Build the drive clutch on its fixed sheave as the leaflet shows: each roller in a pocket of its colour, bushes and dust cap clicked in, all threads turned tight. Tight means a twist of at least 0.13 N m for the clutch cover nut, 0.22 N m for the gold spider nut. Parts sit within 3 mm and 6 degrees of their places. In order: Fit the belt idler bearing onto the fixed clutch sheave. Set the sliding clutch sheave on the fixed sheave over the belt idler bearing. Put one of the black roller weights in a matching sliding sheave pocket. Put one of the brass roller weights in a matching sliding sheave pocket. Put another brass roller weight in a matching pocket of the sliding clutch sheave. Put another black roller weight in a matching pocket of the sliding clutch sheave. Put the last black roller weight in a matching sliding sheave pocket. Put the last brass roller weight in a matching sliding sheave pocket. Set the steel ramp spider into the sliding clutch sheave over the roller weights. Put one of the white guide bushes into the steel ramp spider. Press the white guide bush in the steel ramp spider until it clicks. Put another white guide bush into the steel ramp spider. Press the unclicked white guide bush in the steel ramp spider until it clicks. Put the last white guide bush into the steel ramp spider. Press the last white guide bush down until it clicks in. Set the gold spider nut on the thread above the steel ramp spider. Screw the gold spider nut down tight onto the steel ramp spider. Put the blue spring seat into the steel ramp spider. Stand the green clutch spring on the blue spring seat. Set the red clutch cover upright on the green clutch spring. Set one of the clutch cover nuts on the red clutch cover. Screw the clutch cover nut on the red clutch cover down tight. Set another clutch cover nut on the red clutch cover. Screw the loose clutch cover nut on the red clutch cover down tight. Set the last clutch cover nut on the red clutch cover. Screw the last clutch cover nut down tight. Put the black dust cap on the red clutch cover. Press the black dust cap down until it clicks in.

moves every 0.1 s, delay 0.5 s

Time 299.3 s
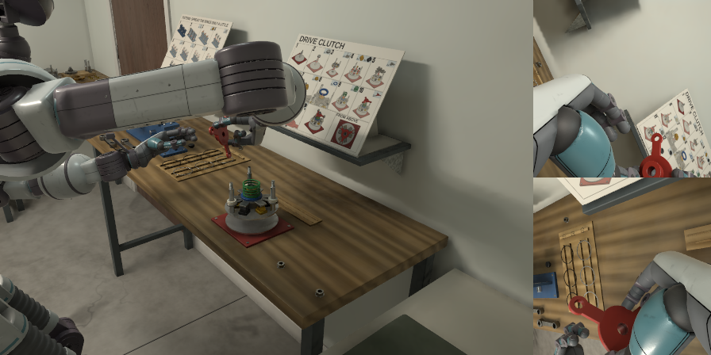C525 R471620581409525533538582542041t522516653i522598654m509556578e496548442 L438629592592476469468502405048t521476653i533408655m509408655e272673596

R500500499 L530492489e539522471
L528492490500499500500e537519470
L522494492e530515473
L517496494e523511479
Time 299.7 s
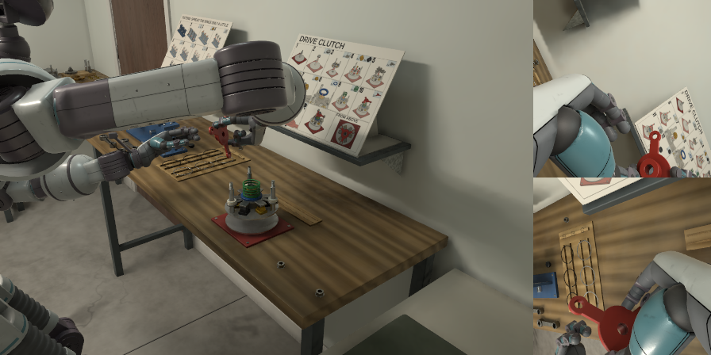C525 R471620581409525533538582542041t522516653i522598654m509556578e496548442 L443627590592476469468502405048t521476653i533408655m509408655e281679591

L513497496
L512496496
L511496496
L511497496
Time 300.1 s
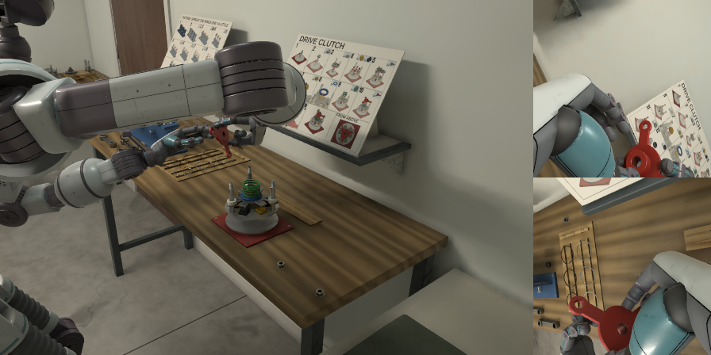C525 R471620581409525533538582542041t522516653i522598654m509556578e496548442 L455624586592475470469502405048t521476653i533408655m509408655e295687580

hold
hold
hold
hold
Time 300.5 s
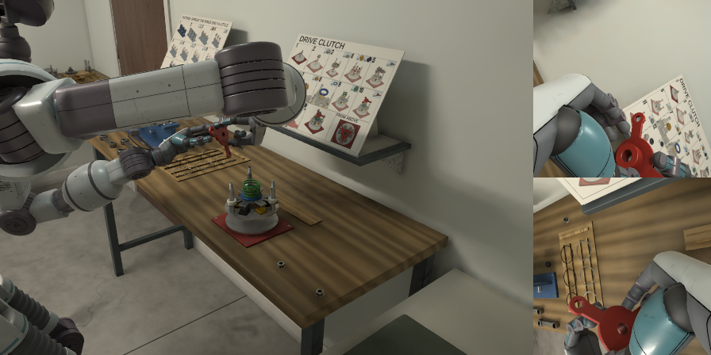C525 R471620581409525533538582542041t522516653i522598654m509556578e496548442 L461622584592475470469502405048t521476653i533408655m509408655e302689577

L500500500
hold
Lt500499500i500502500m500502500
Lt500495500i500506500m500506500
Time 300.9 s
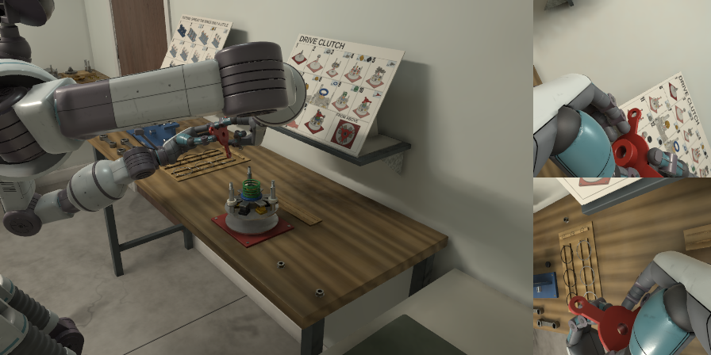C525 R471620581409525533538582542041t522516653i522598654m509556578e496548442 L463622583592475470469502405048t521476653i533408655m509408655e304689577

Rt503517498i501482498
Li500506500m500506500
Lt500496500i500506500m500506500
Lt500496500i500506500m500506500
Lt500496500i500506500m500506500
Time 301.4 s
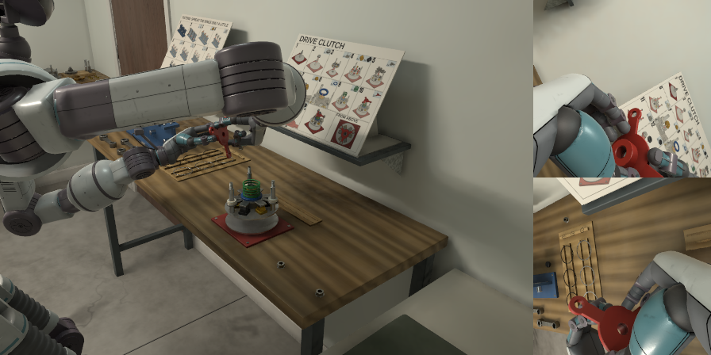C525 R471620581409525533538582542041t522516653i522598654m509556578e496548442 L463622583592475470469502405044t521475653i533410655m509410655e304689577

Lt500501500i500506500m500501500
Rt500517498 Lt500501500i500506500m500500499
Lt500493499i500503499m500505498
Lt501481496i499506498m499510497
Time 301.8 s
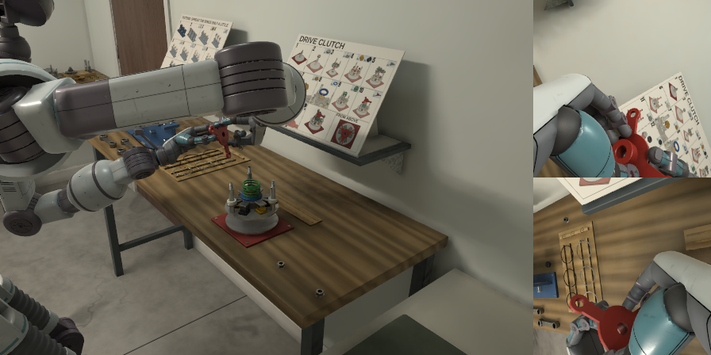C525 R471620581409525533538582542041t523516653i521599654m509556578e496548442 L463622583592475470469502405032t521470653i533418655m509417655e304689577

Lt502476494i499508497m499512496
Lt502478494
Li499510497m500512496
hold
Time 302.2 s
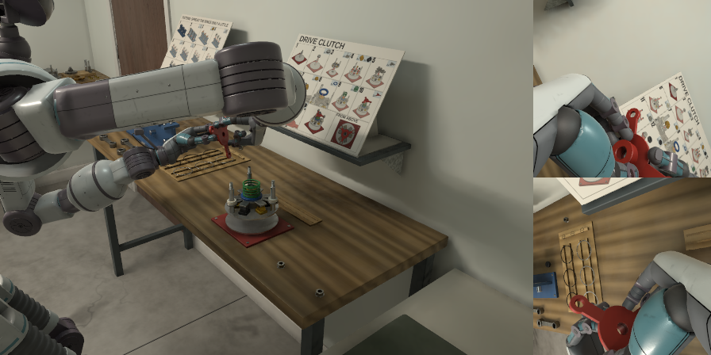C525 R471620581409525533538582542041t522516653i521599654m509556578e496548442 L463622583592475470470502405030t521471653i534422655m509419655e304689577

hold
Rt500508499i501491499
Rt501500500i500499500
Rt500499500i500501500
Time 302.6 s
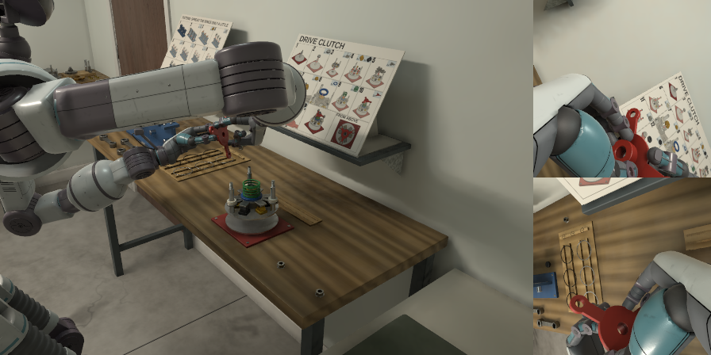C525 R471620581409525533538582542041t522516653i521599654m509556578e496548442 L463622583592475470469502405026t522468653i534423655m509419655e304689577

hold
Rt500499500i500501500
hold
Rt500495500i500504500m500500501
Rt499493500i500509500m500499506
Rt499493500i501508500m500500507
Ri501504500m500500507
Rm500500507
Rm500499506
Rm500499505
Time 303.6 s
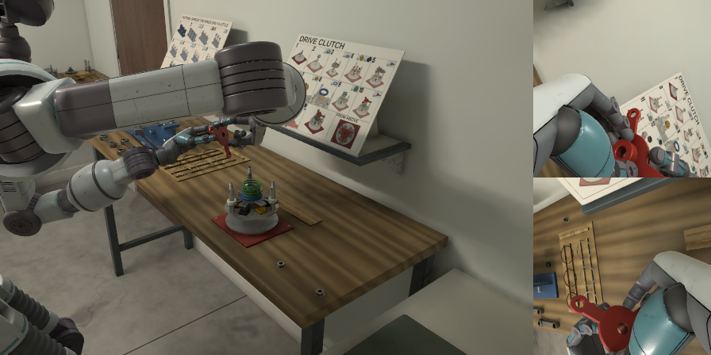C525 R471620581409525533538582542047t523512653i521603655m509556579e496548442 L463622583592475470469502405026t522468653i534423655m509419655e304689577

Rm500499503
R504499498m500500502
R513496495
R525493491
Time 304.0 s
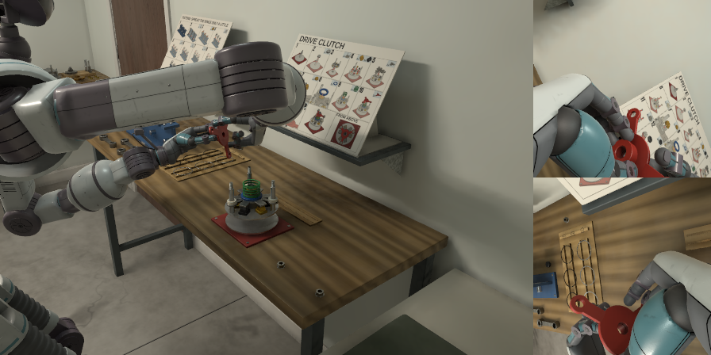C525 R471620581409525533538582542055t522507653i521609655m509555588e496548442 L463622583592475470469502405026t522468653i534423655m509419655e304689577

R536490487
R541490482500498498500
R543490477502495496500
R537492473504492493500 Lt503479495i498510497
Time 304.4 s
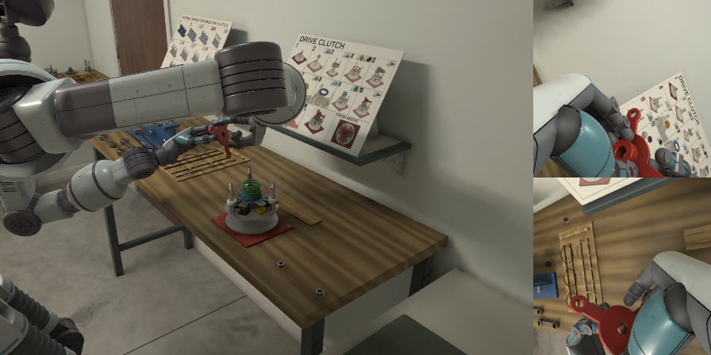C525 R472620580409525533538582542055t522507653i521609655m509554593e496548441 L463622583592475470469502405026t522468653i534423655m509419655e304689577

R526496472505489490500
R516499472506487488500
R510501474507486488500
R508502474507486488500 L501499499501501501500
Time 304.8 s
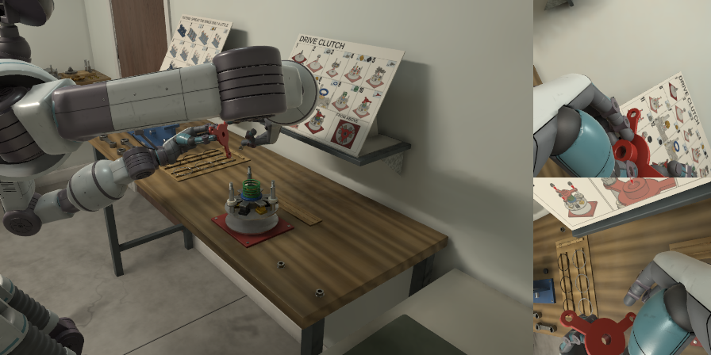C525 R486616574409527532539581543055t522507653i521609655m509554593e495549437 L463622583592476470469502405026t522468653i534423655m509419655e304689577

R507502475506486488500 L504499496504503505500
R507502475506486488500 L506498492506506508500
R507503475506486488500 L508499490508508511500t502477493m499513495e508473570
R507503475506486488500 L509499489510509513500t503474492i497512496m499514495
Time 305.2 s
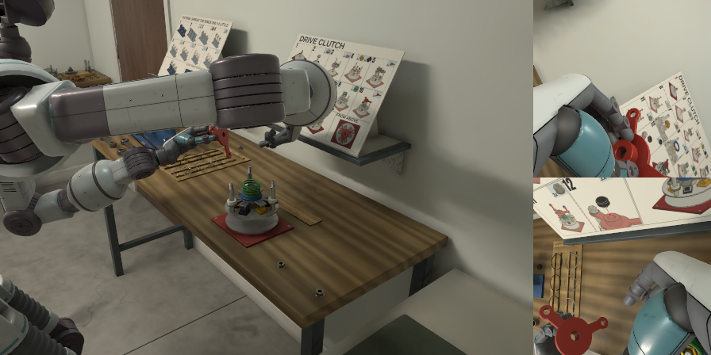C525 R497615561410539519543570558055t522507653i522609655m509554593e494551430 L463622583592475470469502405026t522468653i534423655m509420655e304689577

R507502474506486488500 L509498488511509514500t503471491i497513495m499515494
R507502474507486489500 L509498486511510515500t503470491i497514495m499516494
R507502474507486489500 L510498486511510515500e526456563
R507503474506487488500 L511497487511510514500e529454557
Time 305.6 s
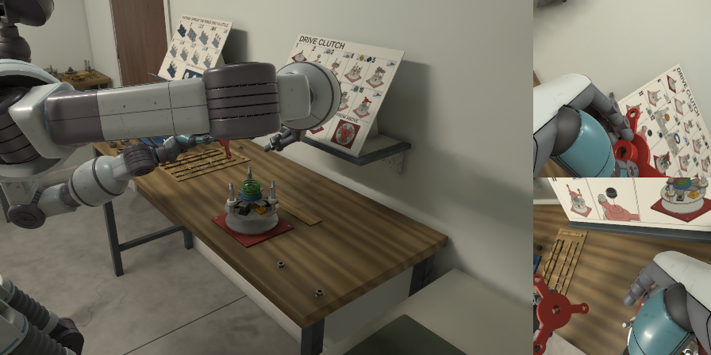C525 R500617551415552508541558570055t522507653i522609655m509554593e492553423 L465622580592484464464505407026t522468653i534423655m509420655e306683594

R506503474506487488500 L511498487510510514500
R506502473506486488500e491510478 L510498487511510514500
R506502473506486488500 L510498486511510514500
R506502473506486488500 L511497486512510514500
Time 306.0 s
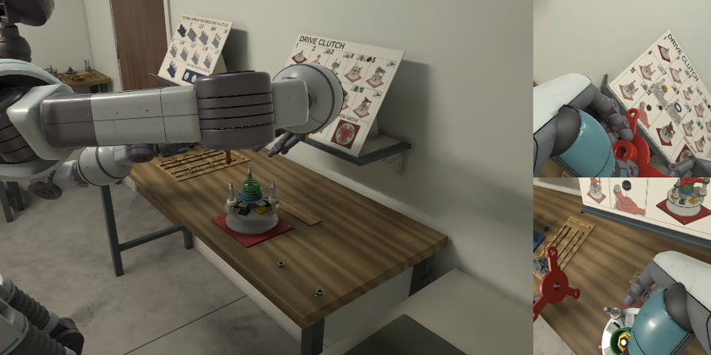C525 R503618541424565498535544583055t522507653i522609655m509554593e489555416 L468623574587508452451510413026t522468653i533423654m509420655e314668621

R506502473507486489500 L512498485512510514500
R506502473507486489500 L511498486513510513500e538459523
R506503473506487488500 L511499486513510512500e537460519
R506503473506487488500 L511498486513510512500e538461514
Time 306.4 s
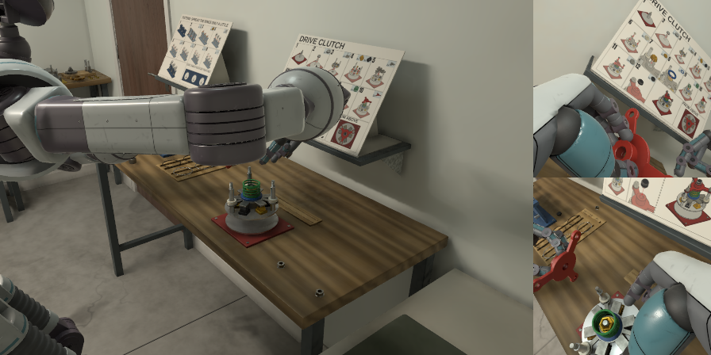C525 R507620528440579490524530593055t522507653i522609655m509554593e486558407 L473623568575534443437511423026t522468653i533423654m508420655e326652637

R505502473506487488500 L511499485513510511500e539464509
R505503473506486488500 L511500485514510511500
R506504472506486488500 L511500485514509511500
R506503472507486489500 L512498485515509510500
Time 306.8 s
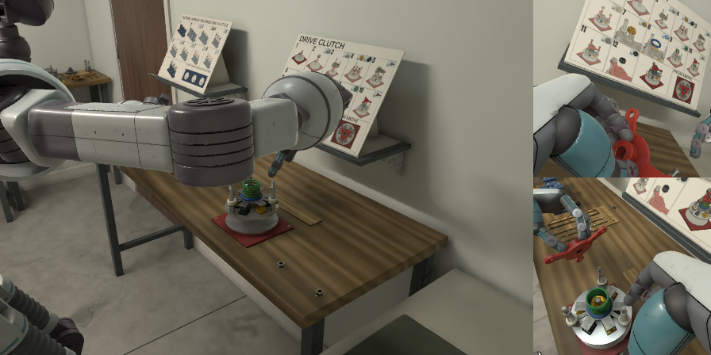C525 R510622518454588488511519598055t522507653i522609655m509554593e481561398 L477624562561554442426511433026t522468653i533423654m508420655e342636646

R505504472507486489500 L511500485515509509500t502470491
R505503472506487488500 L511501485515509509500e538468494
R505503473506487488500 L511501485515509509500
R505502477505489490500 L511500485515509508500
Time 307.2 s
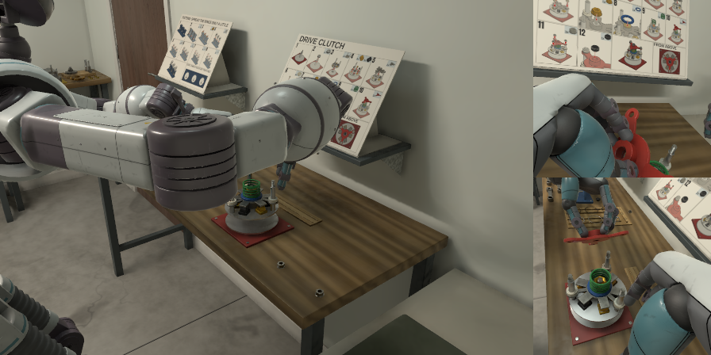C525 R513623506475596490492508599055t522507653i522609655m509554593e475565389 L481625556541575448415510448026t522468653i533423654m508420655e357623649

R504503482504491493500 L510502485515509508500
R503502489502495496500 L510502485516509507500
R501501495501498498500 L511502485516510507500
L510502485516510507500e533471483
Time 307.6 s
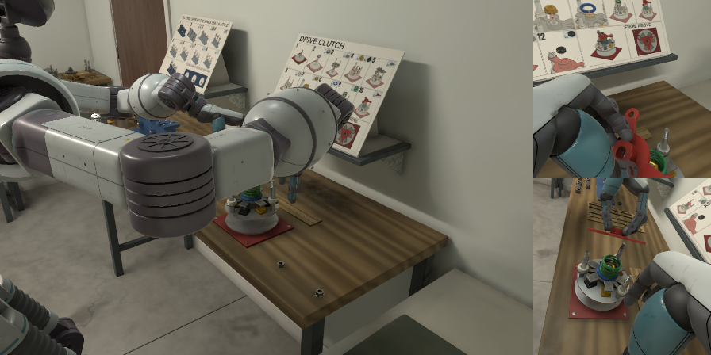C525 R516625496491599495476502597055t522507653i522609655m509554593e468569380 L484626551527587459409509459026t522468653i533423654m508420655e373610646

L510502486515509506500e531472482
L508502488513508505500
L506502490510506504500
L504501494507504502500
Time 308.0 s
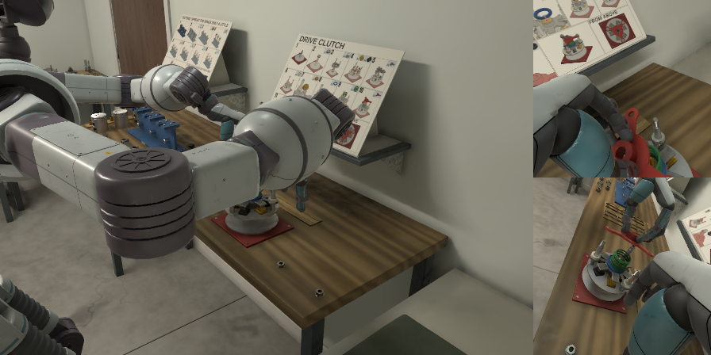C525 R518626490500600500466500594055t522507653i522609655m509554593e464571376 L488627545512597477404506473026t522468653i533423654m508420655e387600640

L501500497
Lt501470490
hold
hold
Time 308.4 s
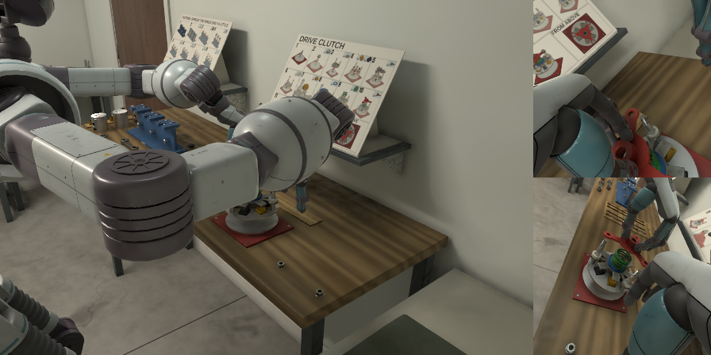C525 R518626489500600500466500594055t522507653i522609655m509554593e464571376 L491629541502600496401501486026t522468653i533423654m508420655e398591634

hold
L501502499500501501500
L502505499501502502500
L502507499
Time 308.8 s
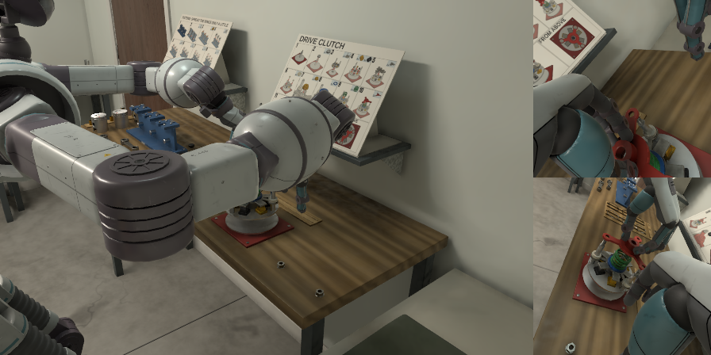C525 R518626489500600500466500594055t522507653i522609655m509554593e464571376 L492629540501600500401501489026t521468653i533423654m508420655e400590632

L501507499500501501500
hold
hold
hold
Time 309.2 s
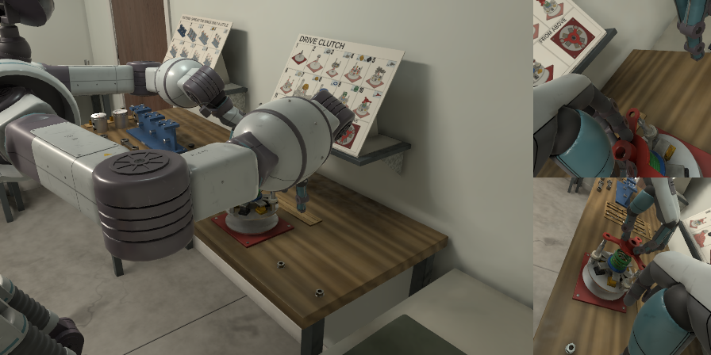C525 R518626489500600500466500594055t522507653i522609655m509554593e464571376 L492630539500600500401500490026t521467653i533423654m508420655e400590632

hold
hold
L499505500
L499510500
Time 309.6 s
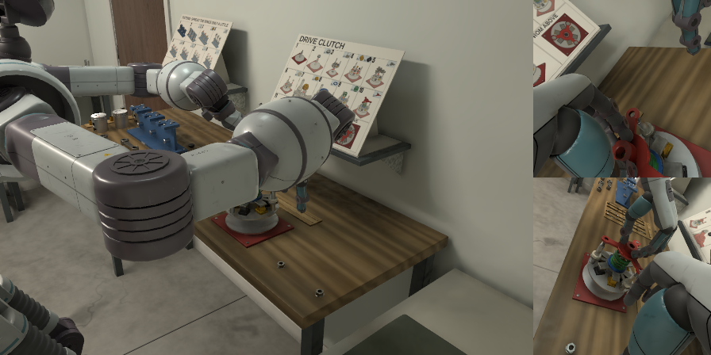C525 R518626489500600500466500594055t522507653i522609655m509554593e464571376 L492632539499600500400499491026t521467653i533423654m508420655e400591632

L499511500
L500507500
hold
hold
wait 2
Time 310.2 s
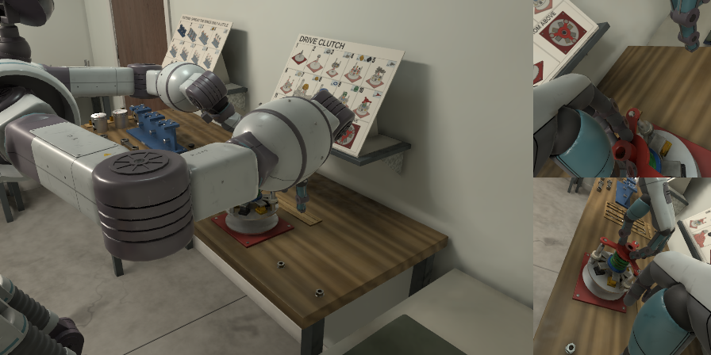C525 R518626489500600500466500594055t522507653i522609655m509554593e464571376 L492634539499600500400499491026t521467653i533423654m508420655e400593632

hold
hold
Rt500499500i500501500
Rt500495501i500507501
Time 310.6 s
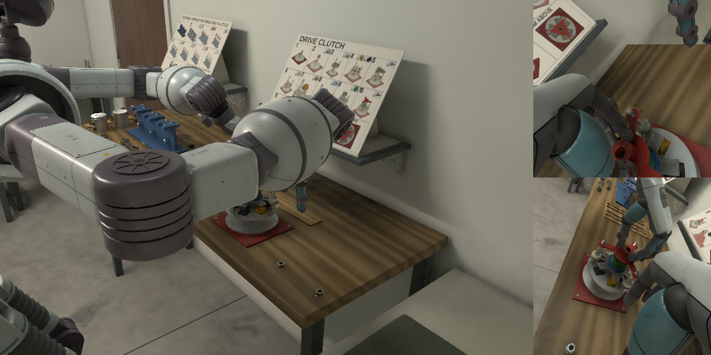C525 R518626489500600500466500594055t522507653i522609655m509554593e464571376 L492636539499600501400499491026t521467653i533423654m508420655e400594632

Rt500487501i500514500
Rt500483499i500517498
Rt500486498i500512498
Rt500492498
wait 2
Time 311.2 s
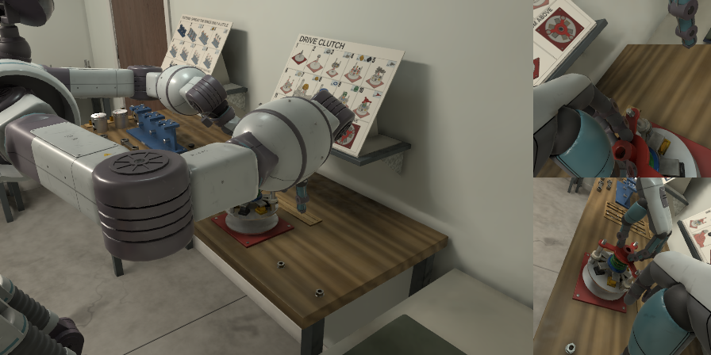C525 R518626489500600500466500594070t521497654i521620655m509554593e464571376 L492636539499600501400499491026t521467653i533423654m508420655e400594632

R500502500i500499500 Lt502472492i498513496
R499511500500501500500t500504501i500496501 Lt501486497i499506498m500508497
R497522501500504500500t500507502i500494501 L500499501t500500499i500499500m500501500
R495535501500506500500t500510501i500494500 L500489501t500501500m500499500e501490501
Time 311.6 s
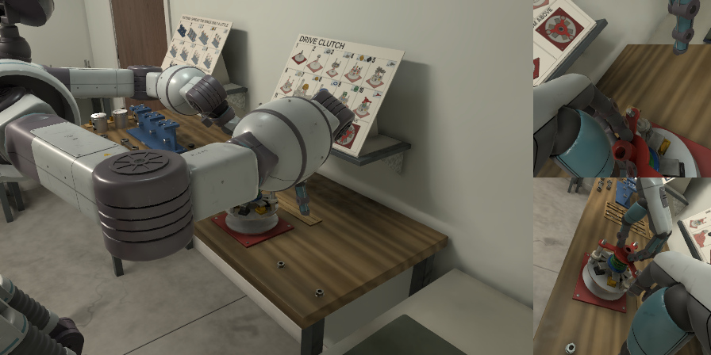C525 R518626489500600500466500594084t521486652i521627654m509554593e464571376 L492636539499600501400499491026t521467653i533423654m508420655e400594632

R494543502500508500500t500511501i500494499 L498477504
R493548502500508500500t500511500i500497498 L493473518i500499500m500499500
R493549502500509500500t500510500 L485478535500500500500t500501500i500498500m500498500
R493547502500509500500t500509500i500497499 L481484548t500504500i500492500m500494499e463492532
R493543503501508500500t500509499i500493500 L479487551t500507500i500490500m500492499e459492533
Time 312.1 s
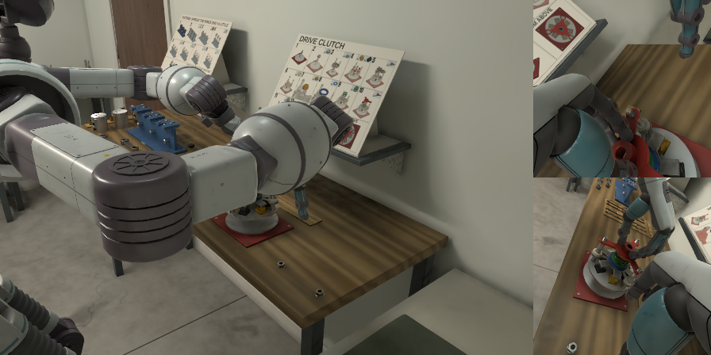C525 R517632490500600500470500595075t522491653i522617656m509554593e463572375 L492635539499600501400499491028t521469653i533422655m509419656e400593632

R495535502501506499500t500509495i500490496 L478491551t500505500e456495532
R497526500500504499500t501509489i501489490 L476496549500500500500t501501500i500495500e454499530
R499513500t502509485i502490486 L474499548e451500528
R499504500500501500500t502507486i503491484 L472503548e449501526
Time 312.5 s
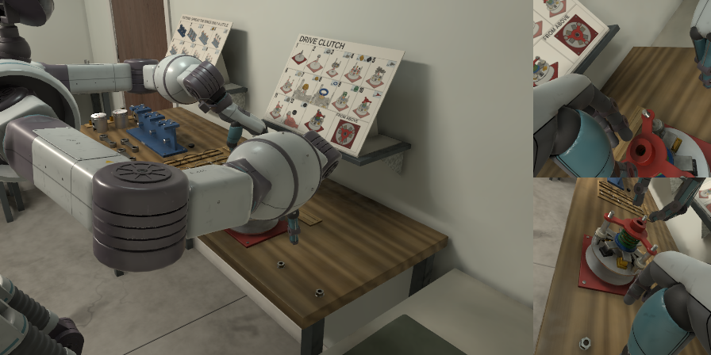C525 R514654490499600499483501598057t522506654i522612655m509554593e463574375 L487625551499600501400499491033t521471653i533419655m509416655e391588640

Rt501507490i502491490 L472504548e448502523
Rt500508494i501491495 L472505547e448502520
Rt500510497i501492499 L473505546e448501518
Rt500508499 L474506543e451501515
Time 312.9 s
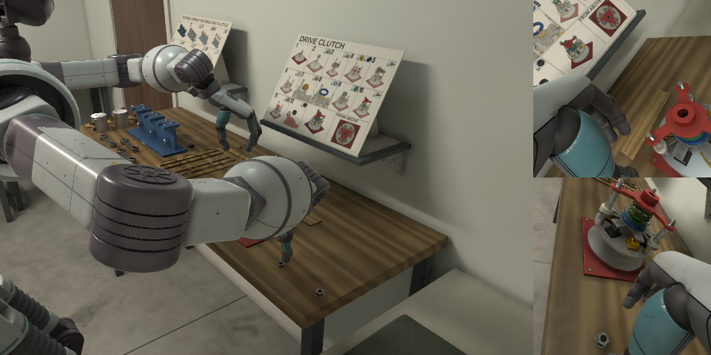C525 R513664491500600500489500599039t522517646i522599648m509554593e463575375 L479623569500600501400500491044t521475653i533410655m509410655e372587653

Rt500496501i500499499 L479504535e460500510
Rt501500499i501495498m500500497 L485502524e472499506
Rt500499500i500499500m500500501 L493501512
Rt500504500m500500501 L498502504
